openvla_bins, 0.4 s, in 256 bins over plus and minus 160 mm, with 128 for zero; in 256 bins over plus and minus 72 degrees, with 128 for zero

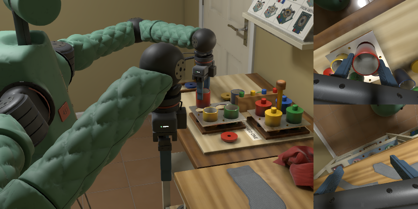R 18 114 887, 3 91 42, -1 -42 91, 110. L 178 -42 1601, 4 91 42, 46 -38 80, 55. Base. Camera 1603, -4 -91 -42

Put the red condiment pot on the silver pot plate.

128 128 128 128 128 128 255 128 133 130 128 128 129 114 128 128 128
